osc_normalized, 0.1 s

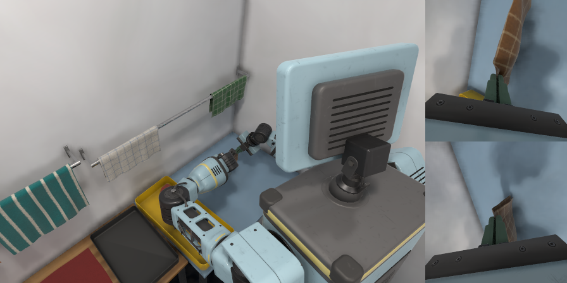R 603 -162 121, 47 23 -85, -82 -25 -52, 2. L 551 21 123, 54 -2 -84, -82 -23 -53, 2. Base. Camera -122 456 1099, 60 -39 -70, -52 -85 2

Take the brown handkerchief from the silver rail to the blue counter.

[-0.016, -0.005, -0.038, 0.000, 0.000, 0.000, 0.92, -0.023, -0.004, -0.043, 0.000, 0.000, 0.000, 0.92, 0.000, 0.000, 0.000]
